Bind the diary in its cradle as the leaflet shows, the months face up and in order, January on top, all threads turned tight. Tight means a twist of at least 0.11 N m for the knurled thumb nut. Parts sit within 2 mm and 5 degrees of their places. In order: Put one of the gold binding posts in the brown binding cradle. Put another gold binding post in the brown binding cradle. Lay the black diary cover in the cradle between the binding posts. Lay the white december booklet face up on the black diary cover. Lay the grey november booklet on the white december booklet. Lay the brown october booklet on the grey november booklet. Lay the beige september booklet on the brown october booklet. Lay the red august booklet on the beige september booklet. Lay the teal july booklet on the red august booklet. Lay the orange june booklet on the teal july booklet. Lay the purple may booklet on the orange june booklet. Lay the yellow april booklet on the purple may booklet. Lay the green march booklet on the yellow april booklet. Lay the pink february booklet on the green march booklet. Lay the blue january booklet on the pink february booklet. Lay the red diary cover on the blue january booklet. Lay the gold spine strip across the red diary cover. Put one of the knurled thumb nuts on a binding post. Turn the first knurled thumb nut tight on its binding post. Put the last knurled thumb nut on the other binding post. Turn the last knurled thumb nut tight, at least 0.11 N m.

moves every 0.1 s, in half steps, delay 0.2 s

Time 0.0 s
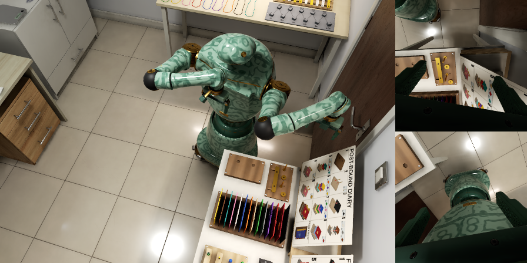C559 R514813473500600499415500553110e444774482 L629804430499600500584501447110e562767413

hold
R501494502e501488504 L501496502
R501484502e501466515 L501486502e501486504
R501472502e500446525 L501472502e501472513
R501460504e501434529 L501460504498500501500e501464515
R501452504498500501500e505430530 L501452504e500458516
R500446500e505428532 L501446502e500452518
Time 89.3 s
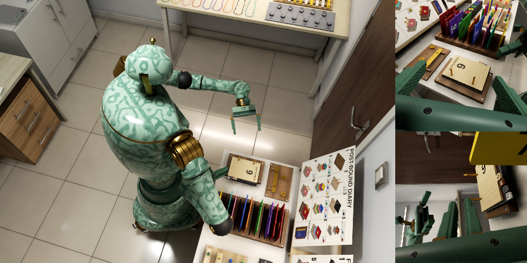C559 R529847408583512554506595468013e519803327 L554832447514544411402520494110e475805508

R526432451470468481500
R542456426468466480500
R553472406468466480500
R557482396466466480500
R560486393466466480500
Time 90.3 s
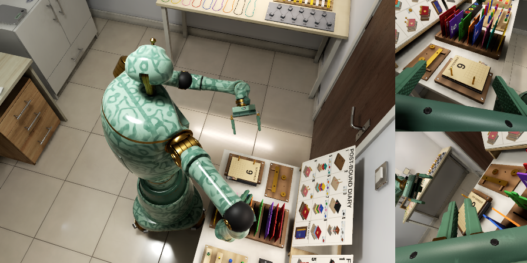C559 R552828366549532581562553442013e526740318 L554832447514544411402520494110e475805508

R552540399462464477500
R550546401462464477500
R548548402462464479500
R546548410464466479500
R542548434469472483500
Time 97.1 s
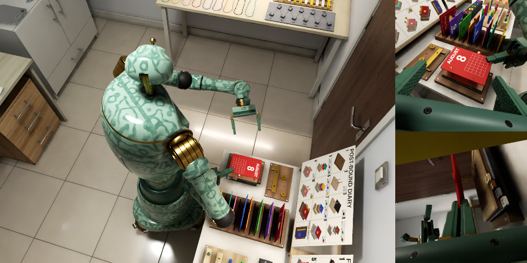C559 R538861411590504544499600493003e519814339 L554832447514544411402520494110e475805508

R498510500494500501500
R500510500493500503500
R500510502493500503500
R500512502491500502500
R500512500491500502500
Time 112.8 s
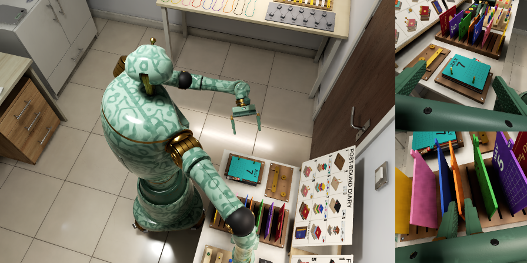C559 R549857342520567571596499473013e528749317 L554832447514544411402520494110e475804508

hold
hold
R500490500
R500476500
R500452502
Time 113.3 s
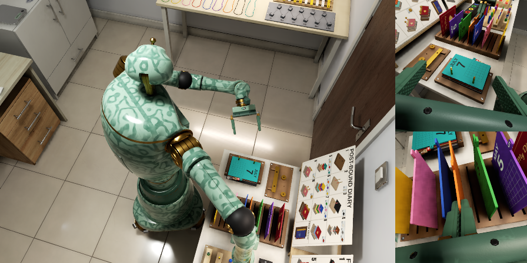C559 R549856342521567571596499473003e528749317 L554832447514544411402520494110e475805508

R500424502
R500400500
R500386500
R499388506506502501500
R497402514509506504500
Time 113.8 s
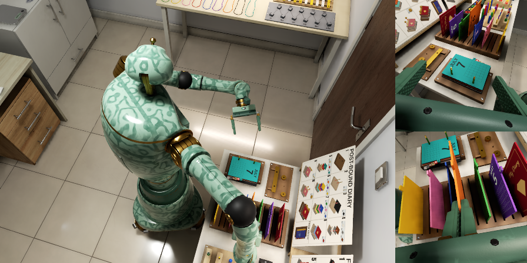C559 R549838342521568571596499473003e527734320 L554832447514544411402520495110e475804508

R495426523519512508500
R491454537528520513500
R489478547533528516500
R489494555538532521500
R488504559540534522500
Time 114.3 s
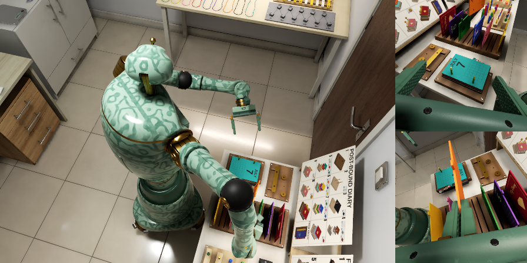C559 R547818348525558577592511462003e523717327 L554832447514544411402520494110e475804508

R489508563540534522500
R488508569540534522500
R489512575542536522500
R490514580540534522500
R491516582540534522500
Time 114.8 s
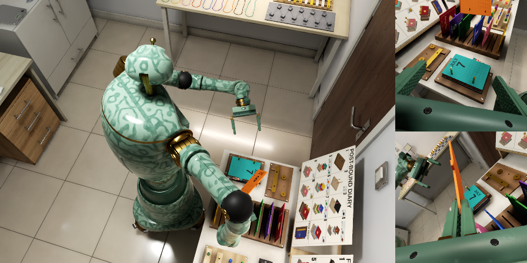C559 R544819365542534584570547446003e524727321 L554832447514544411402520494110e475805508

R490518586540534522500
R490520586540534522500
R491522584540534524500
R491526582540534524500
R491534580538534521500
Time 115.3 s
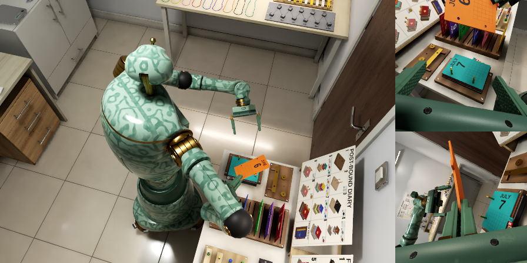C559 R542824388564513576540579453003e527751316 L554832447514544411402520494110e475804508

R491540574538534521500
R489550563536532521500
R487562548533528518500
R484572531527524517500
R486578515522518513500e473578547
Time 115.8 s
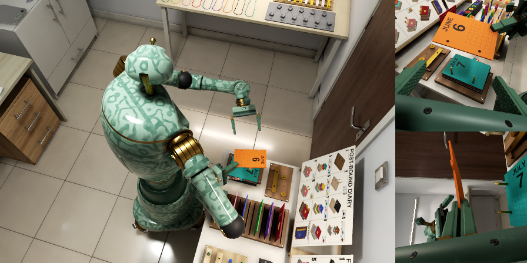C559 R540838409584503554509598480003e524797327 L554832447514544411402520494110e475805508

R488570506514512509500e481554537
R493558503509508506500
R496540501
R498522500501502502500
R498510500
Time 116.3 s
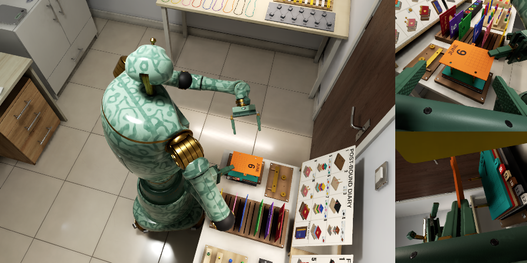C559 R538855411590503544500600492003e518812336 L554832447514544411402520494110e475805508

R500504500500500500500
hold
hold
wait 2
R500502500
R500506500
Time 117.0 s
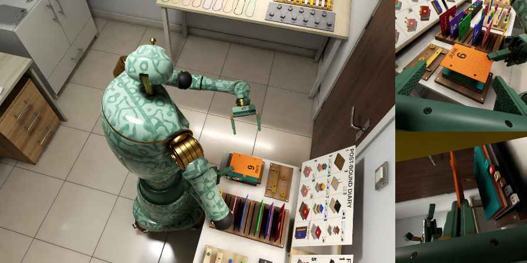C559 R538857411590504544499600493003e518812336 L554832447514544411402520494110e475805508

R498508500
R498508500
R498510500
R500510500
R500510500500498500500
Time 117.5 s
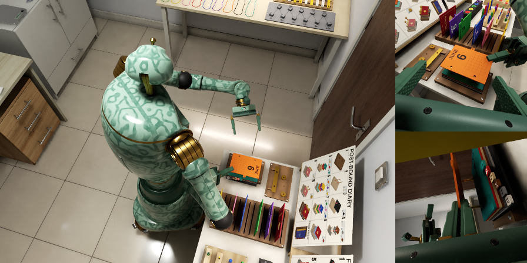C559 R538859411590504544499600493003e517813337 L554832447514544411402520494110e475805508

R500510500
R500512500498500501500
R498512501493500503500
R498512501487500503500
R500510500487500503500
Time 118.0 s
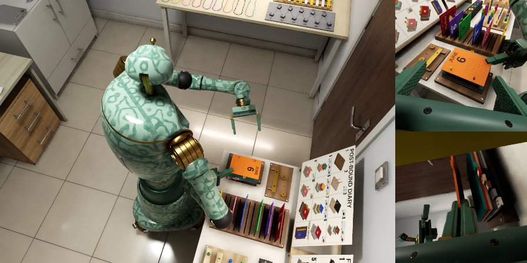C559 R538862412589506545498600490003e517814338 L554832447514544411402520494110e475805508

R500508500491500502500
R500506500494500501500
hold
hold
R498498500500500500510
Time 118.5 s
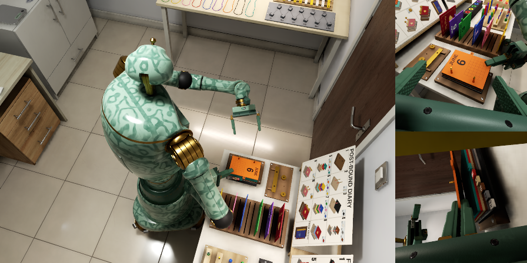C559 R538864412589511544497598483003e517814338 L554832447514544411402520494110e475805508

hold
R500500500
R500500500
hold
R493498494
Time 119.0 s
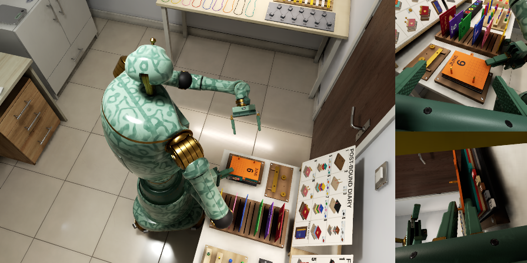C559 R538864412589511544497598482013e517814338 L554832447514544411402520494110e475805508

R488498489
R479494483498498500500
R474484480496496499500
R471462483493492496500
R473438492488488491500
R479410501480482487500
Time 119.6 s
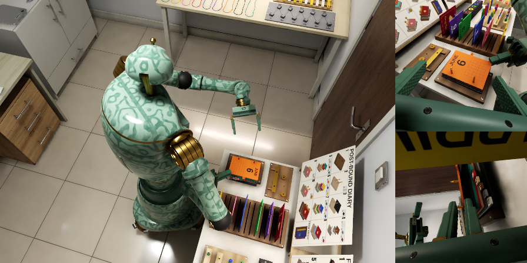C559 R533862408588512546497598480013e516811334 L554832447514544411402520494110e475805508

R486394507477476486500e530434460
R497396497473472483500e540414460
R510412476472470481500
R527438447470468481500
R539460421468466480500
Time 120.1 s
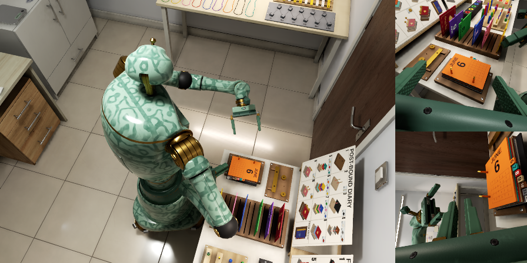C559 R529840407580513558512592463013e521797325 L554832447514544411402520494110e475805508

R549476405466466478500
R553484397466466478500
R554486393466466480500
R552488391464466479500
R551496395464464479500
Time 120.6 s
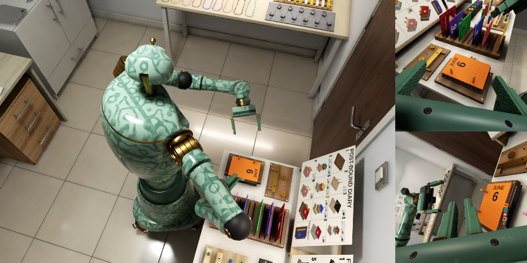C559 R541829383560522577545570444013e526748316 L554832447514544411402520494110e475805508

R551506395464464479500
R548518400464466479500
R546530402462466479500
R543540403462464479500
R543546405462464479500
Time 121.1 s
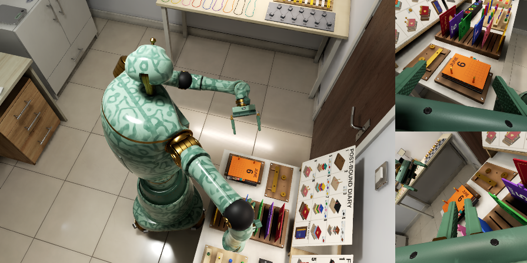C559 R554831355539541583575538446013e526737319 L554832447514544411402520494110e475805508

R542548409462466479500
R540548415464466479500
R533546438471472483500
R526544467480482487500
R520542503487490493500
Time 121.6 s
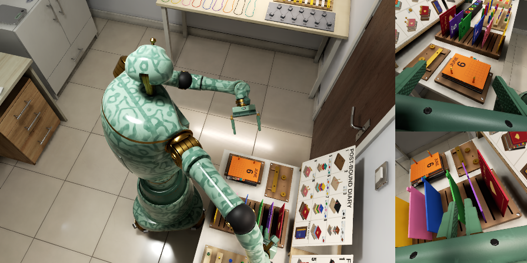C559 R565842332523560576593509464013e528746318 L554832447514544411402520494110e475805508

R514540526495496497500
R510536535
R509532533
R506522526
R503514515
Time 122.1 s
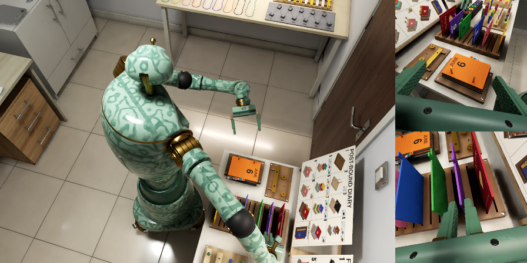C559 R571853331520567572596500473013e529755317 L554832447514544411402520494110e475805508

R500506508
hold
hold
hold
R498498500500500500487
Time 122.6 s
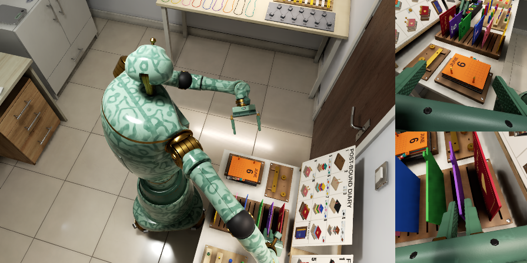C559 R572856335520567572596500473013e529758317 L554832447514544411402520494110e475805508

hold
hold
hold
R500492502
R500476502
R500450500
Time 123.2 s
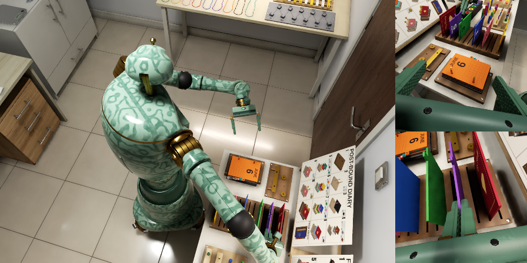C559 R572856335521567571596499473003e529758317 L554832447514544411402520494110e475805508

R498424500
R498400500
R500386500
R499388506504502501500
R492400515509506504500
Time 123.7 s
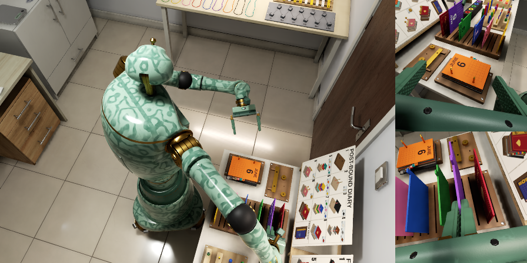C559 R572840335521567571596499473003e528742319 L554832447514544411402520495110e475805508

R485424527519512508500
R478454540525520514500
R473480553533528518500
R469496561539532519500
R464504566542534522500
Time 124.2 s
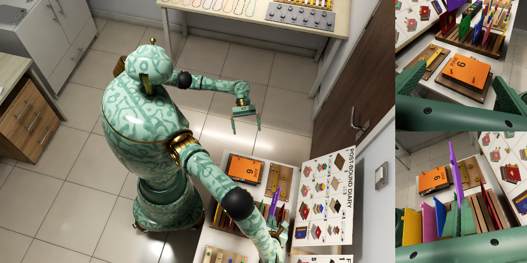C559 R569818341524560576593509464003e524724323 L554832447514544411402520495110e475805508

R465506570542534522500
R466508574540534522500
R467512581540534522500
R467514587540534522500
R468516591540534522500
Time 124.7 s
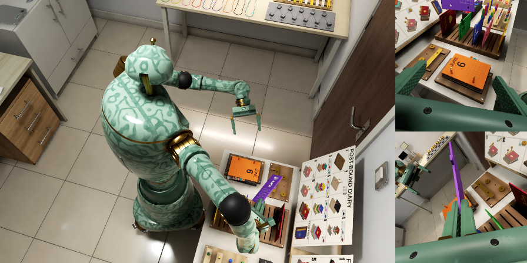C559 R560819359540536584573543447003e522729320 L554832447514544411402520495110e475805508

R468518593540534522500
R468522591540534524500
R468524591540534524500
R467528589540534522500
R468532585540534522500
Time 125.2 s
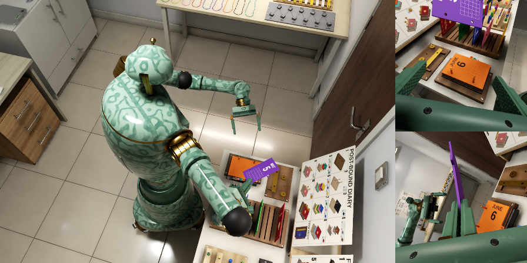C559 R552824384562515577542576451003e526748316 L554832447514544411402520494110e475805508

R469540581538532521500
R469550571537530519500
R469564552533528518500
R469574534527524517500
R473578518522518513500
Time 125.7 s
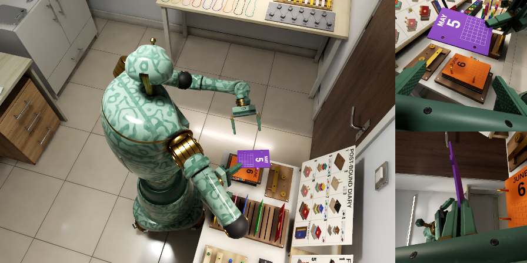C559 R544834406582504558513596475003e527789324 L554832447514544411402520494110e475805508

R482570508514512509500e477558538
R489556504509508506500e485538529
R494538501e490524518
R496522499e494510509
R498510500e499504506
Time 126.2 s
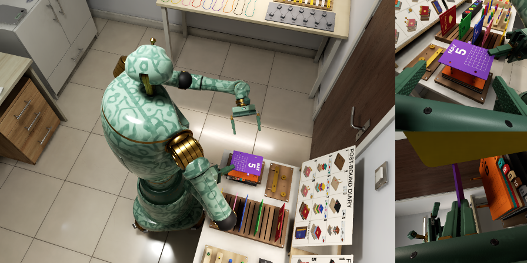C559 R538853411589503545500600492003e520810336 L554832447514544411402520494110e475805508

hold
R500500500
hold
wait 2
R500502500500502500500
R500504500
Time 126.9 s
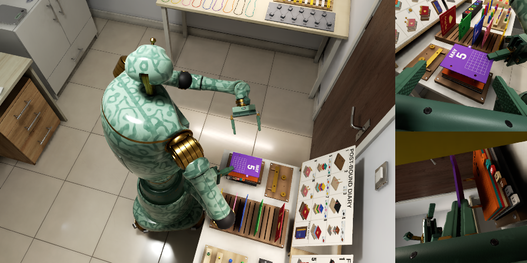C559 R538857411589504545499600492003e519812337 L554832447514544411402520494110e475805508

R500506500
R500508500
R498510500
R498510500
R498510500
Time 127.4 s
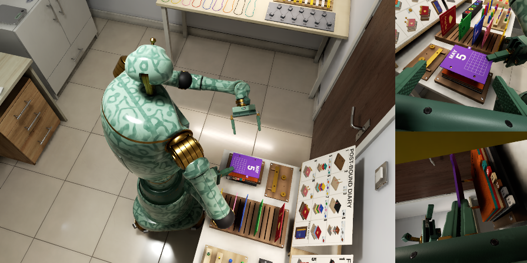C559 R538859411590504544499600493003e519813338 L554832447514544411402520494110e475805508

R500508500
R500508500
R500510500496500501500
R500510500489500504500
R500510502486500505500
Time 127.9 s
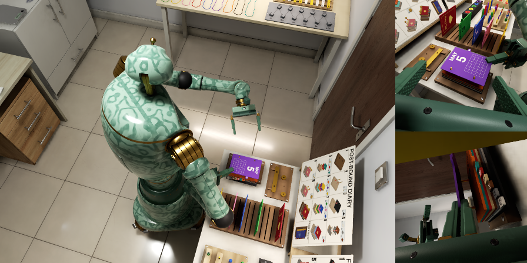C559 R538861411590504544499600492003e518814339 L554832447514544411402520494110e475805508

R500508502489500504500
R500504500491500502500
hold
hold
hold
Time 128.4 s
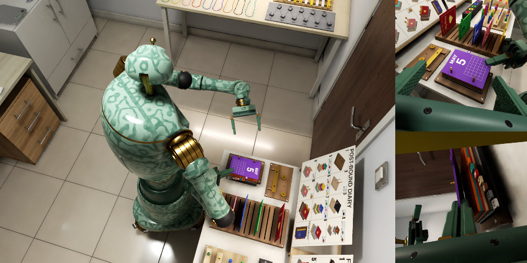C559 R538863412590512543496598482003e519813339 L554832447514544411402520494110e475805508

R498500500500500500510
hold
hold
R500498500
R497498497
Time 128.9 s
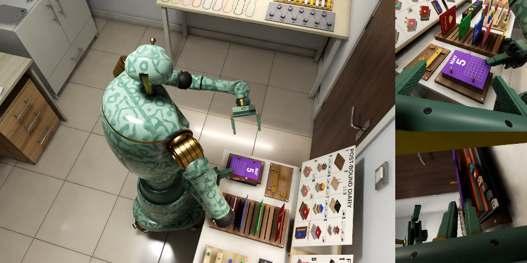C559 R538864412589512543496598482013e519813339 L554832447514544411402520494110e475805508

R492498492
R483496486
R474488480499498498500
R472468481493492494500
R472442489487488493500
R476416498482482490500
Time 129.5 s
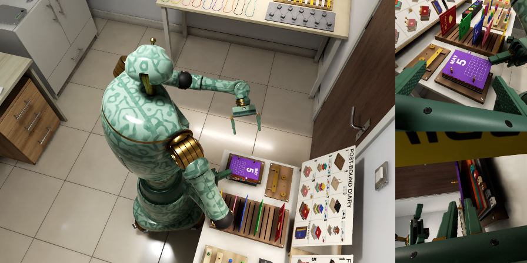C559 R534862409589512543496598482013e517813336 L554832447514544411402520494110e475805508

R480394506477474484500
R482394498472470481500
R482412479468468480500
R482434453464464479500
R482460428462462477500
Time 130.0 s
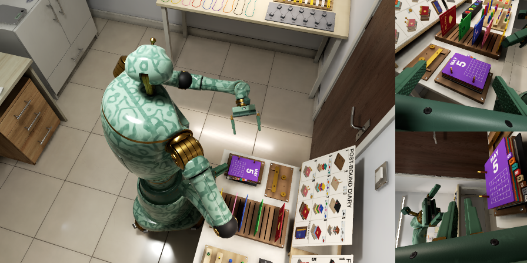C559 R528838407579513559514591461013e522792322 L554832447514544411402520494110e475805508

R479476413462460477500
R479482405462460477500
R480486401460460476500
R480494403460460476500
R479506405460460476500
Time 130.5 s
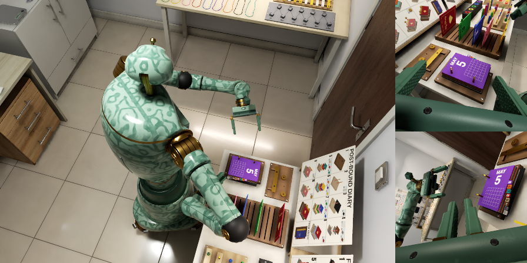C559 R523829388561523576544570444013e526762315 L554832447514544411402520494110e475805508

R478518409460460476500e498446508
R475532414460460478500e493466503
R476542416460462478500e498486501
R476548416460462476500
R476550418460462478500
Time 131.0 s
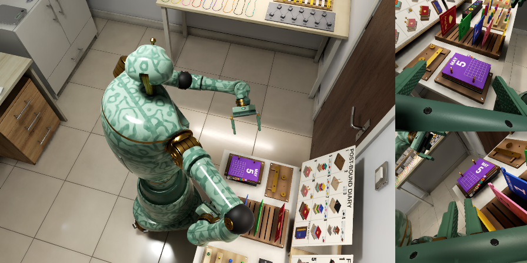C559 R517832363537542582577535447013e526743317 L554832447514544411402520494110e475805508

R481550432463466481500
R486548454469472484500
R494546482478480489500
R504542509489490493500
R508538527
